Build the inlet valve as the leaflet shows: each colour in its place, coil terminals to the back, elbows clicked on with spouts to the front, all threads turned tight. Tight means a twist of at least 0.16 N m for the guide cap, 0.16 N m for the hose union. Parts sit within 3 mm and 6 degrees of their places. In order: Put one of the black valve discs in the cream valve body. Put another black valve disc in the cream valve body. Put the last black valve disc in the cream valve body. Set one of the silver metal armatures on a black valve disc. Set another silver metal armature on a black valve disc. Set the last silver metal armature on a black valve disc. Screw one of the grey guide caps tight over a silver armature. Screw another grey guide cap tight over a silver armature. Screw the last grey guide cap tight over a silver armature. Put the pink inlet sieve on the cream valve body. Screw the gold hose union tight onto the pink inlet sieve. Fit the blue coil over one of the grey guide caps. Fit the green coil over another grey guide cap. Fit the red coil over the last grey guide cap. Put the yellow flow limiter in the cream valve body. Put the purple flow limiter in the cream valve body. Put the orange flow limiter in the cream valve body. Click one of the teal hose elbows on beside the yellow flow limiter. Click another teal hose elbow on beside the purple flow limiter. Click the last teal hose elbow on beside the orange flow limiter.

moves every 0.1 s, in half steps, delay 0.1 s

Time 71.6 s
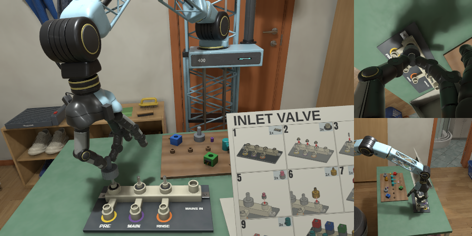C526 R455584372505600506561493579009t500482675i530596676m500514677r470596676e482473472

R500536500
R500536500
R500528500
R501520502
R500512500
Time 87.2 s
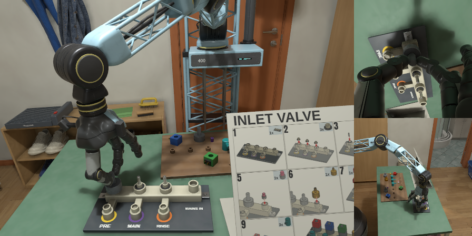C526 R456595372503600507530493595013t500480676i530597676m500516678r470595676e528488447

Rt500497500m500503500
hold
hold
Ri500511494m500502500r500512494
R500500500500482500500i500515491m500502500r500517491
R500498500500452500500i500515490r500517490
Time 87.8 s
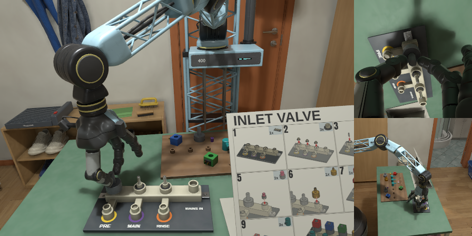C526 R456595372503600507529492595019t500477676i530602673m500519678r470600674e528488447

R498498501498430501500i500513491r500516489e492476509
R500498500498418501500i500513490r500514490
R500498500500414500500i500510492r500510492
R501500502500412500500i500506494r500506495
R501500502498412501500i500503497
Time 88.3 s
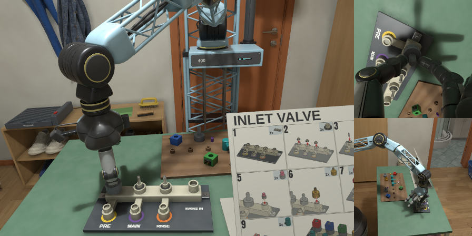C526 R455595372498600507460493591020t500477676i530622659m500521678r470622659e526483449

R500498500498412501500i500502498r500505496
R500498500500414500500
R500500500500414500500r500503497
R501498502499414498500
R503498500499412498500
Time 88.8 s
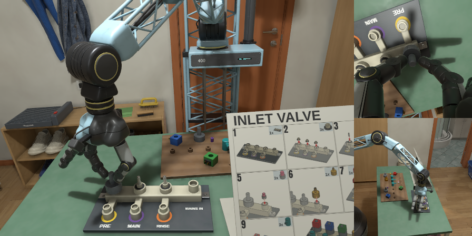C526 R455595372494600503405493532020t500477676i530624657m500521678r470625657e523476452

R500498500498412501500
R500500500498414501500
R500498500500414500500
R500500503500414500500
R498500501499414498500
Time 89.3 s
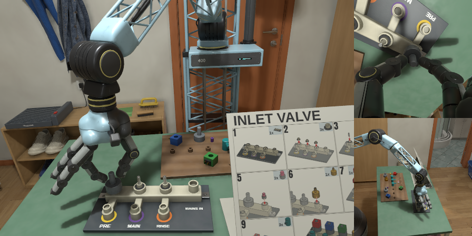C526 R456595372494600497413493452020t500477676i530624657m500521678r470625656e516469457

R498498501499412498500
R498500501500412500500
R500500500500414500500
R500498500499412498500
R498498501499410498500
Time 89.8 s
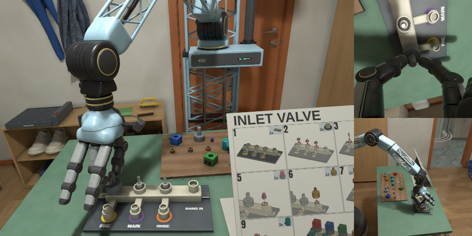C526 R456595372498600494477494403020t500477676i530624657m500521678r470625656e505466463

R498500501500410500500
R500500500500410500500
R499500498499410498500
R498500501499410498500
R500500500499410498500
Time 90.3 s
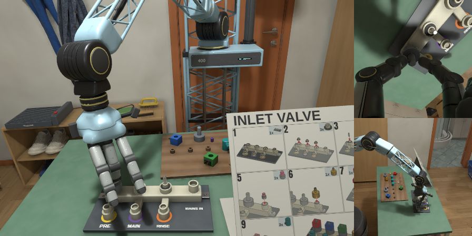C526 R456595372504600495559493419020t500477676i530624657m500521678r470625656e493468468

R500498500500408500500
R498500501500408500500
R500502500500410500500
R502500499500410500500
R500498500500410500500
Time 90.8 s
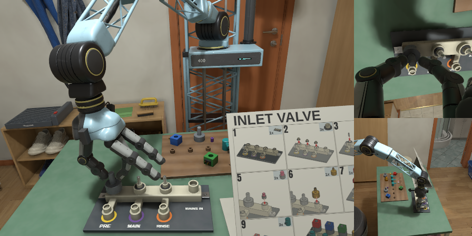C526 R456595372507600500599493493020t500477676i530624657m500521678r470625656e484473470

R500500500499410498500
R500502500499410498500
R500500500500416500500
R500500500500424500500
R500500500498450501500
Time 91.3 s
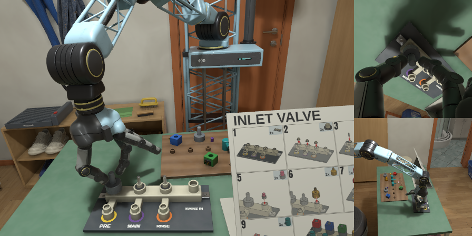C526 R456595372506600505572492569020t500477676i530624657m500521678r470625656e479479471

R500500500498480501500
hold
hold
hold
Rt500503500m500497500
Rt500504500m500496500
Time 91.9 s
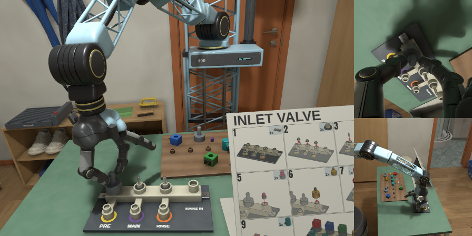C526 R456595372504600506561493579020t500477676i530624657m500521678r470625656e479480471

Rt500504500
Rt500504500m500496500
Rt500499500m500496500
Rm500496500
Rt500502499m500498499r500499501
Rt500509497i500496503m500491496r500495504
Rt500515495i500494505m500483492r500493506
Rt500516494i500492506m500479490r500493506
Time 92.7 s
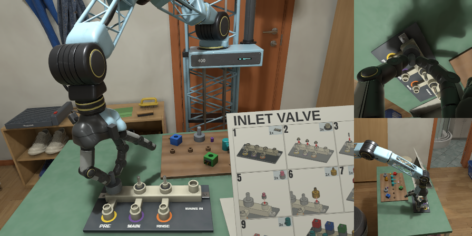C526 R456595372504600506561493579011t500480676i530624658m500515678r470624658e479479471

R500498500500522500500i500492506r500492506
R500498500502552499500i500492506r500492506
R500498500502574499500i500492505r500492506
R500498500500584500500i500492505r500492505
R501498502500590500500i500492505m500479490r500492505
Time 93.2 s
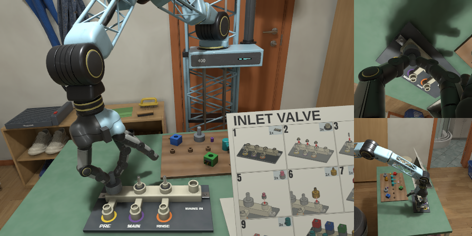C526 R456595372507600504584492554009t500482675i530612666m500514677r470612667e480479471

R501500502500592500500i500493504r500492505
R500500500500590500500i500493504r500492505
R501498502500590500500i500494504r500493504
R501500502502592499500
R500500500502592499500i500494503
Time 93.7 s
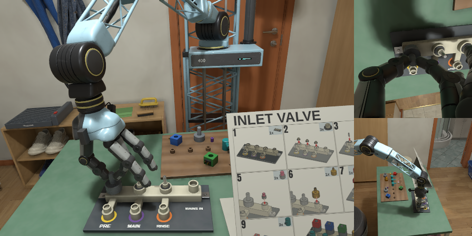C526 R456595372507600498596493473009t500482675i530601673m500514677r470600674e485473470

R502500499500590500500
R502500499500590500500
R502500499500590500500
R502500499500592500500
R502500499500592500500
